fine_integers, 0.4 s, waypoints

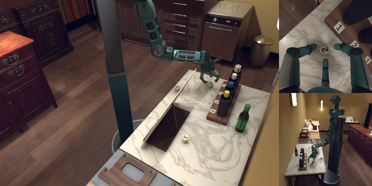R 499 -81 70, 32 -6 -95, -42 -90 -8, 54, tips 0 -35 152, 31 18 152, -30 18 153. Base. Camera -140 -1142 946, 10 76 -64, 98 -19 -7
49878,-8071,7006,-30109,6849,-5178,5401,0,-3546,15214,3058,1766,15230,-3044,1757,15255,0,0,0

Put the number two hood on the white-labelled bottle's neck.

49888,-8081,4860,-30106,6853,-5170,4964,0,-3446,15214,2858,1666,15230,-2744,1657,15255,-6,1,1
